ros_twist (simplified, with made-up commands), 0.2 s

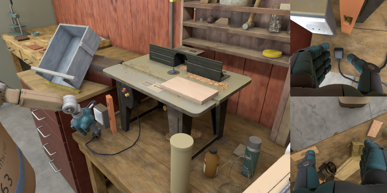R 663 -241 309, 0 0 -100, 0 100 0, 156, tips 0 -96 181, 43 93 184, 14 93 184, -14 93 184, -43 93 184. L 305 689 70, 32 30 -90, 55 -83 -8, 57, tips 0 43 180, 43 -40 184, 14 -40 184, -14 -40 184, -43 -40 184. Camera 306 -434 869, 24 84 -48, 95 -30 -5

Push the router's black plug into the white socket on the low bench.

right_twist: {linear: {x: 0.000, y: 0.000, z: 0.000}, angular: {x: 0.00, y: 0.00, z: 0.00}}
right_gripper: {position: 0.156}
right_thumb: {thumb_x: 0.000, thumb_y: 0.000, thumb_z: 0.000}
right_index: {index_x: 0.000, index_y: 0.000, index_z: 0.000}
right_middle: {middle_x: 0.000, middle_y: 0.000, middle_z: 0.000}
right_ring: {ring_x: 0.000, ring_y: 0.000, ring_z: 0.000}
right_little: {little_x: 0.000, little_y: 0.000, little_z: 0.000}
left_twist: {linear: {x: 0.016, y: 0.012, z: -0.049}, angular: {x: -0.01, y: 0.01, z: 0.04}}
left_gripper: {position: 0.057}
left_thumb: {thumb_x: 0.000, thumb_y: 0.000, thumb_z: 0.000}
left_index: {index_x: 0.000, index_y: 0.000, index_z: 0.000}
left_middle: {middle_x: 0.000, middle_y: 0.000, middle_z: 0.000}
left_ring: {ring_x: 0.000, ring_y: 0.000, ring_z: 0.000}
left_little: {little_x: 0.000, little_y: 0.000, little_z: 0.000}
